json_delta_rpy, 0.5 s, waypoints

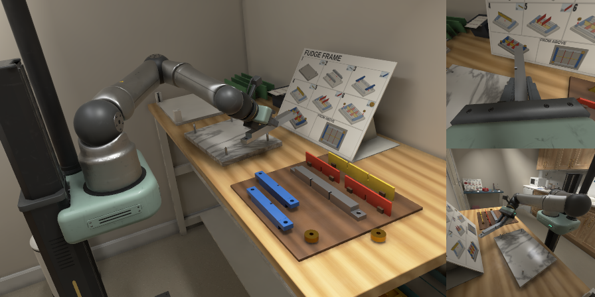R 539 36 104, 73 35 -58, 41 -91 -2, 24. Camera 32 -884 513, 31 85 -42, 91 -39 -12

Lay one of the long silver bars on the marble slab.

{"arm": {"position": {"x": 6.8, "y": 116.8, "z": 0.0}, "rotation": {"roll": 1.1, "pitch": 0.8, "yaw": 45.0}, "grip": 0.00}}
